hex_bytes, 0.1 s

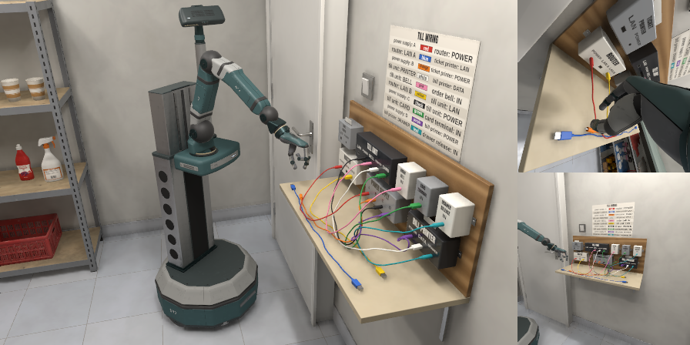R 141 682 1552, 4 95 -32, 91 -16 -38, 13, tips 16 26 124, 16 65 125, 6 44 74. Base. Camera 1664, -1 41 91, 100 3 0

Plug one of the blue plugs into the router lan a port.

8047D78197CE779762F2C800800800800800800800800800800800800
